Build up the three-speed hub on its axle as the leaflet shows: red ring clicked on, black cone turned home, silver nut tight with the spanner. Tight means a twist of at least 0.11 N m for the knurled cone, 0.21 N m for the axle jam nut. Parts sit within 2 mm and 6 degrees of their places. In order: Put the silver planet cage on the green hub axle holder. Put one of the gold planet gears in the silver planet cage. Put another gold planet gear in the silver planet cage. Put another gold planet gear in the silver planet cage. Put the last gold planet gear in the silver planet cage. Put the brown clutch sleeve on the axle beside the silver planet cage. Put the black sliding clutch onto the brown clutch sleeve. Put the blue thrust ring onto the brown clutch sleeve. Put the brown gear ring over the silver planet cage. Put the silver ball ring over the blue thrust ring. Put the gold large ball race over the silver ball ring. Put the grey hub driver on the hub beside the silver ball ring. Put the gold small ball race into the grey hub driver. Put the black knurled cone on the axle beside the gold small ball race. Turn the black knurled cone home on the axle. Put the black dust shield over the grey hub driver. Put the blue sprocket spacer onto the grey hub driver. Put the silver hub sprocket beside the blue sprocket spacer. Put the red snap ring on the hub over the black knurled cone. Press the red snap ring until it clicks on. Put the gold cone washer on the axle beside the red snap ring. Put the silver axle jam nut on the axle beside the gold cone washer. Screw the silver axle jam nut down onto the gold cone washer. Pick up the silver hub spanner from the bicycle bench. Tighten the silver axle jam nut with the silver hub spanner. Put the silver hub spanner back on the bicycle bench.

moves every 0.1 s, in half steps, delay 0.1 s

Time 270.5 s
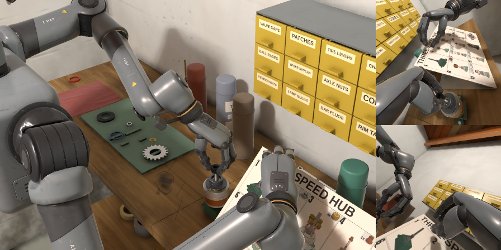C533 R541661450516556581509417556013t517532624i525561624m506561624r486561621e452685386 L510680478501600500405501532013t517468624i525439625m506440624r486457556e431608555

hold
hold
L499502501
hold
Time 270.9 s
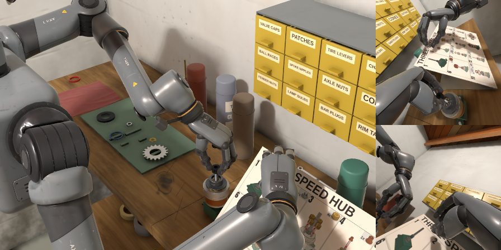C533 R541661450516556581509417556013t517532624i525561624m506561624r486561621e452685386 L510680478501600500405501532013t517468624i525439625m506440624r486457556e431608555

hold
hold
hold
L499514499e504502496
L499526499
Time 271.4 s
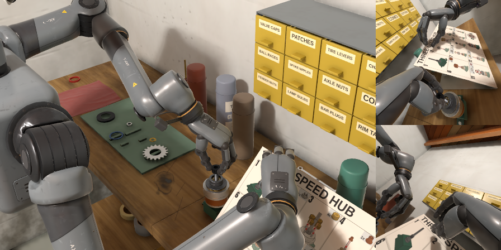C533 R541661450516556581509417556013t517532624i525561624m506561624r486561621e452685386 L510681478501600500405501532013t517468624i525439625m506440624r486457556e431608555

L500524500
L499516499
L499508499
hold
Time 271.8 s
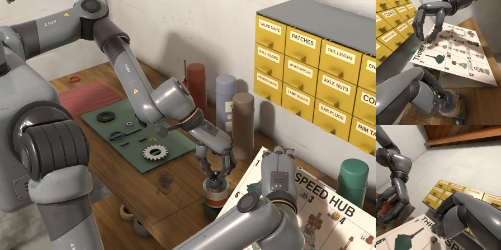C533 R541662450516556581509417556013t517532624i525561624m506561624r486561621e452684386 L510685478501600500405501532012t517468623i525439624m506440624r486457556e432611554

hold
hold
L499498499500516500500
L499498499501532501500
L497500500501536501500
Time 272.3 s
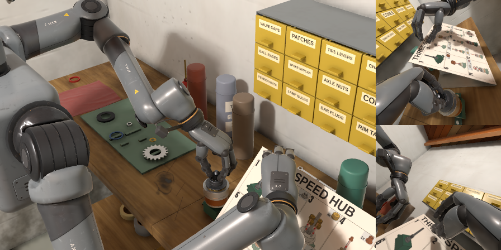C533 R541662450516556581509417556013t517532624i525561624m506561624r486561621e452684386 L510686478501600500407501536012t517468623i525439624m506439624r486457556e431610555

L497498500500536500500
L499498499500536500500t500490497i500506498m500505498
L499498499500536500500e507462484
L497498500500536500500
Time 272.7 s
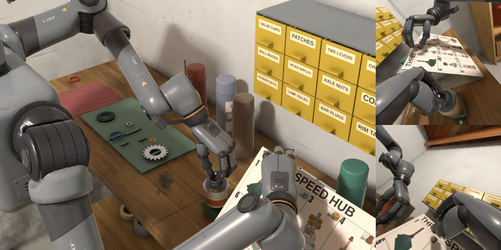C533 R541662450516556581509417556013t517532624i525561624m506561624r486561621e452684386 L510686478500600500420500560012t517468623i525439624m506439624r486457556e431605554

L500498500500536500500
L500498500500536500500
L500498500500538500500
L500498500500538500500
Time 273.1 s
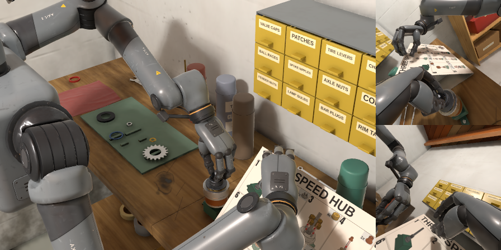C533 R541662450516556581509417555013t517532624i525561624m506561624r486561621e452684386 L510686478500600500440500580012t516468623i525439624m506440624r486457556e433602552

L500498500501536501500
L500498500503536500500
L500498500501536499500
L499498501500536500500e513524484
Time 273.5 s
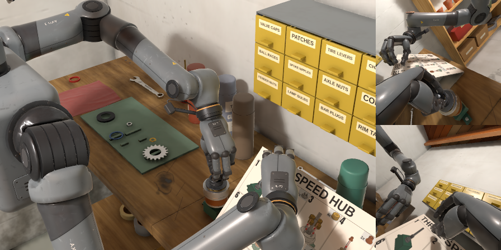C533 R541662450516556581509417556013t517532624i525561624m506561624r486561621e452684386 L510686478500600500464500593012t516468623i525439624m506440624r486457556e434612552

L500498500500538500500
L499498499500538500500
L499498499500534500500t501492498i500504499m500503499
L499498499500520500500t500497500i500501500m500501500
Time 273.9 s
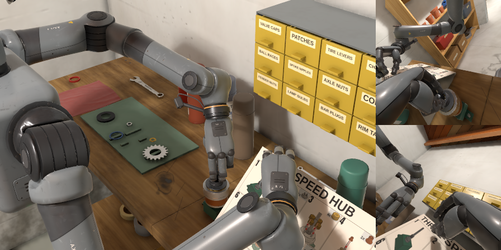C533 R541662450516556581509417556013t517532624i525561624m506561624r486561621e452685386 L510685479500600499492501600012t516468623i525439624m506440624r486457556e437618548

Lt500501500i500499500m500499500
Li500499500m500498500
L499500501501500501500t500501500i500498500m500497500
Lt500501500i500497500m500497500
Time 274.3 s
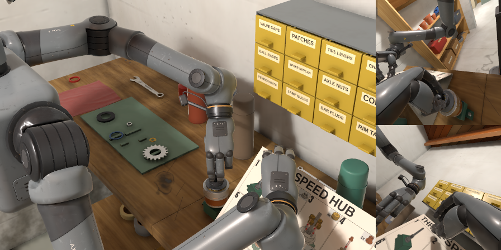C533 R541661450516556581509417556013t517532624i525561624m506561624r486561621e452685386 L510685478500600499501501600016t516471624i525439624m506439624r486457556e438619546

L500500500
hold
hold
hold
Lm500499500r500501502
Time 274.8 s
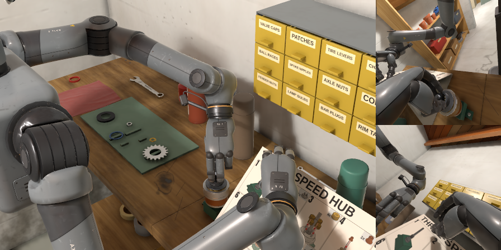C533 R541661450516556581509417556013t517532624i525561624m506561624r486561621e452685386 L510685478500600499501501600019t516472624i525436624m506436624r486457556e438619546

Lr500501505
Li500499500r500502507
Lr500502506
Lr500501505
Lr500500504
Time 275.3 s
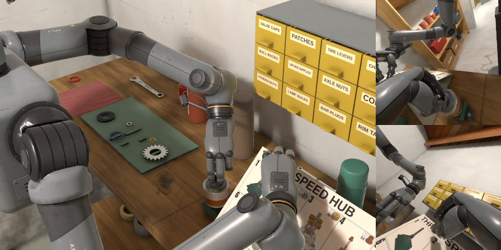C533 R541662450516556581509417555013t517532624i525561624m506561624r486561621e452685386 L510685478500600499501501600020t516472624i525435624m506435624r487460563e438619546

L500502500
L501506501500494500500
L501504501500462500500
Re500498500 L501502501501428499500e475434537
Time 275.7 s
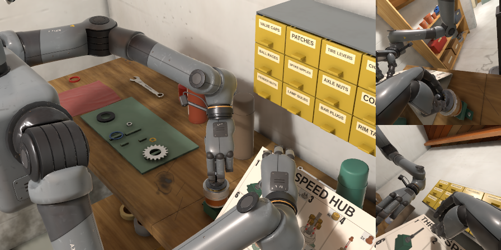C533 R541662450516556581509417555013t517532624i525561624m506561624r486561621e452685386 L510686478500600499499501600020t516472624i525435624m506435624r487460567e438620546

L497502500500426497500t501500500m500499501
L497502500499446499500m500498501e486430509
L499502499499462501500
L501502499500466500500
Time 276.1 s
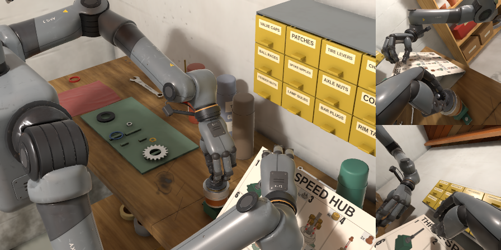C533 R540661450516556581509417556013t517532624i525561624m506561624r486561621e452684386 L510686479501600500453500588020t517472624i525435624m506435624r487460567e434606551

L500502500500466500500e503434475
L500500500499466499500
L497502500500464500500e503446469
L494502497499460501500
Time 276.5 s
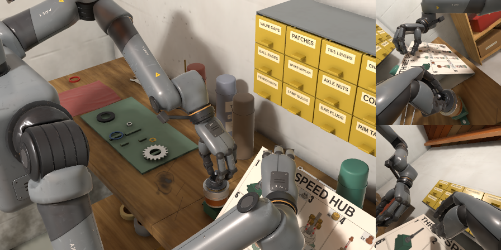C533 R541661450516556581509417555013t517532624i525561624m506561624r486561621e452684386 L510686479501600500432500573021t517472624i525435624m506434625r487460567e434592546

L497502497499456501500m500501500e493540530
L500500503499452499500
L500500503499452499500
L500502500500436500500e507540504
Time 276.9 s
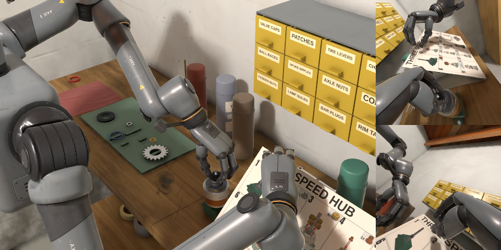C533 R541662450516556581509417555013t517532624i525561624m506561624r486561621e452684386 L510686478500600500412500548022t517472624i525435624m506433625r487460567e433596549

L500500497500410500500m500503499
L501500496500394500500e535526459
L501500496500390500500m500504498
L501500499500390500500e546524425
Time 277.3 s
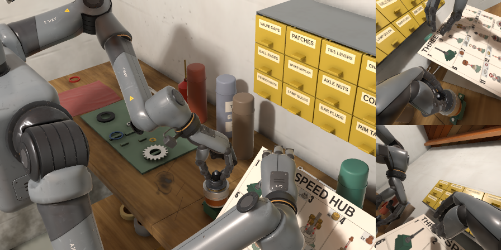C533 R541661450516556581509417556013t517532624i525561624m506561624r486561621e452684386 L510686478500600499401500487021t517472624i525435624m506433625r487460567e437604546

L501502499501390501500
L500500497501390501500e538530414
L497502497501390501500e532530411
Re499498501 L497500497501418501500t500501499e521516428
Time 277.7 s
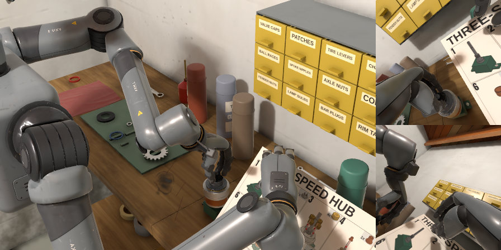C533 R541662450516556581509417556013t517532624i525561624m506561624r486561621e452685386 L511686478501600499443500418021t517472624i525435624m506434624r487460567e446610530

L496502496501464501500
L497500497501492501500
Lt500501500m500502499
Lt500496500i500504500m500501500
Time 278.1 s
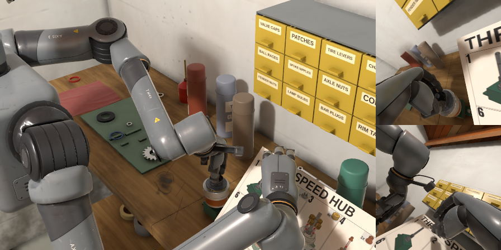C533 R541662450516556581509417555013t517532624i525561624m506561624r486561621e452684386 L511686478501600501477501403022t517472623i525435624m506434624r487460567e448613520

Lm500499500
Li500504500
Lt500497501i500499500
hold
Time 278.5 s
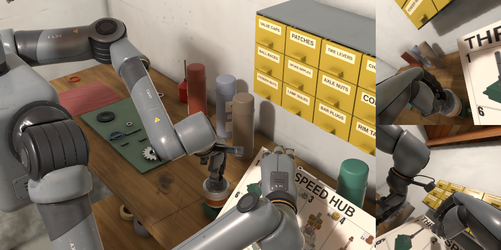C533 R541661450516556581509417556013t517532624i525561624m506561624r486561621e452684386 L510686478500600501477501403018t517469623i525436625m506433624r487460567e448612520

Lt500499500
Lt500498499i500504499m500502499
Lt501494498i499506499m500504499r500500497
Lt501491497i499507498m500506498
Lr500500497
L499500499500528500500r500500497
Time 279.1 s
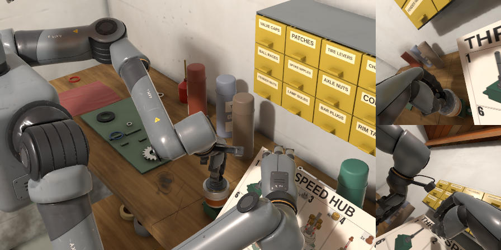C533 R541662450516556581509417556013t517532624i525561624m506561624r486561621e452684386 L510686478500600501477501403016t517467623i525436625m506433624r487459564e448612520

L499500499500574500500r500500497
L497500500499602501500e472458579
L496500501499608501500r500500497
L497500500500610500500e459470581
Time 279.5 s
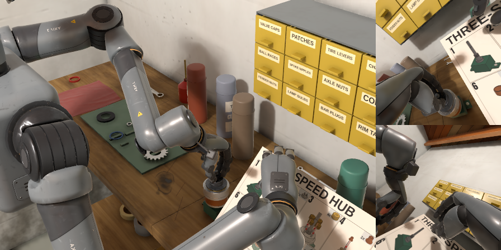C533 R541662450516556581509417555013t517532624i525561624m506561624r486561621e452684386 L510686478500600501428501431016t518467623i525436625m506433624r487459561e445607530

L497500500500610500500
L496500501499608501500r500499498e455482568
L497500503499610501500e459476552
L499500501500594500500
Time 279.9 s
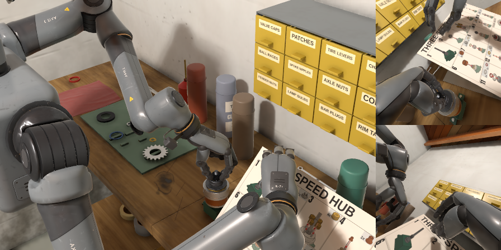C533 R541661450516556581509417555013t517532624i525561624m506561624r486561621e452684386 L510686478500600501400500507016t518467623i525436624m506432624r487459558e437602546

L499500501500570500500r500499499e489466503
L500500503499554501500
L499502501499550501500e508434455
L506500497499546499500e521404405
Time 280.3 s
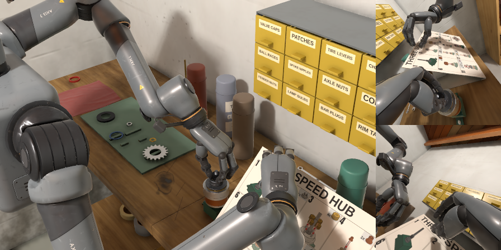C533 R541662450516556581509417555013t517532624i525561624m506561624r486561621e452684386 L509686478500600500418500557016t518467623i525437624m506432625r487458557e433594548

L506500500499540499500e525402370
L504498504500536500500e518440391
L503500503501534501500e513480436
L503500503501534501500e511502469
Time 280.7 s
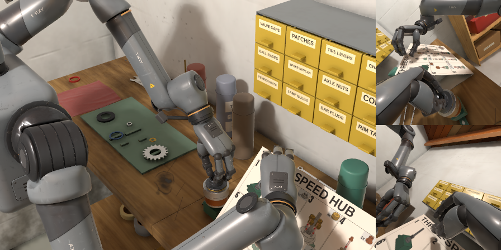C533 R540662450516556581509417555013t517532624i525561624m506561624r486561621e452684386 L509686478501600500439501579016t518469623i525439624m506433624r487458557e437577526

L501500504501534501500
L503500503500540500500e514522494
L504500499500566500500e521550510
L504500501501586501500r500499499e531576511
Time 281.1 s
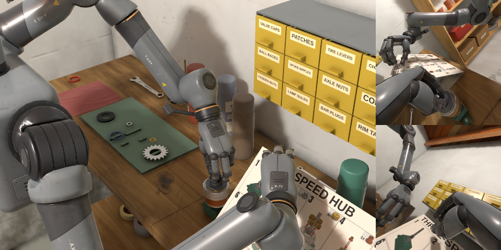C533 R540661450516556581509417556013t517532624i525561624m506561624r486561621e452684386 L509686478501600499466501594016t518468623i525439624m506433624r487458557e439579522

L504500504501560501500t500493498i500502500m500503499r500500502
Lt499499500i500498501m500502500r500502506
L503500500t499503500i500496500m500501500r500501507
Lt498504500i500496500
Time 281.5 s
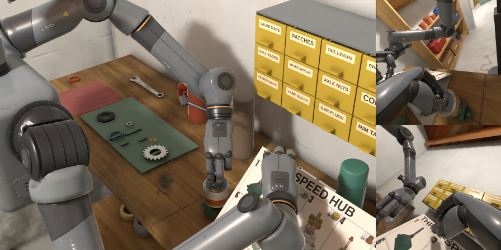C533 R541662450516556581509417556013t517532624i525561624m506561624r486561621e452684386 L510686479500600499501501600017t518469623i525438625m506433625r487459560e443588523

Lt498504500r500501505
Lm500502500
Lt500501500
hold
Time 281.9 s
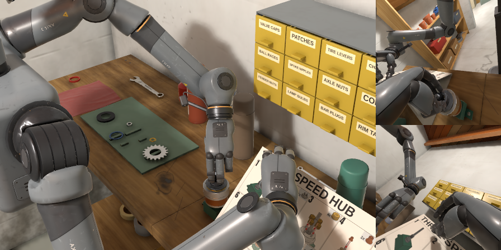C533 R541662450516556581509417556013t517532624i525561624m506561624r486561621e452684386 L510686479500600499501501600022t516473623i525434624m506434625r487460566e443589523

L500500500t500499500
L503500503e501510510
L503500503500476500500
L503500503500432500500
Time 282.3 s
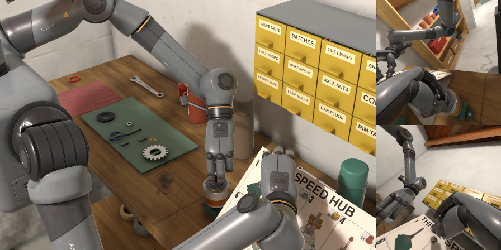C533 R541661450516556581509417555013t517532624i525561624m506561624r486561621e452684386 L510686479500600500498500600021t517472623i525434624m506434625r487460567e443590524

L500500500500402500500
L496500499499390499500
L496500499499390499500t501500500
L497500497500390500500m500499500
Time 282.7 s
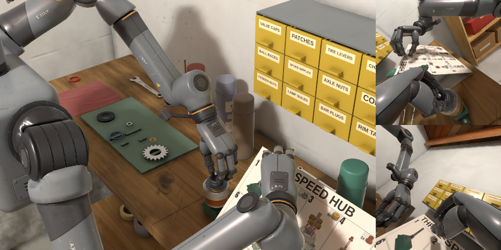C533 R540661450516556581509417555013t517532624i525561624m506561624r486561621e452684386 L511686479500600499432501573021t516472623i525434624m506435625r487460567e437582532

L500500497500390500500e499512513
L500500497501390499500
L500500497501390499500e525504452
L500500497500390500500
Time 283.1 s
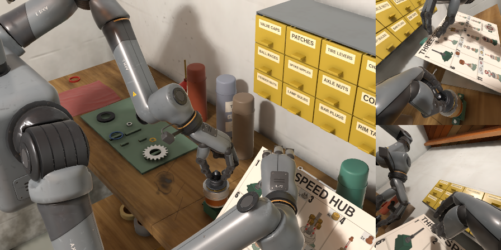C533 R541662450516556581509417556013t517532624i525561624m506561624r486561621e452685386 L510686479500600499400500499021t517472623i525434624m506434625r487460567e437583535

L501500496501388499500e534512421
L501502499503390500500
L501500499501390501500e535554439
L501500499500390500500e535586459
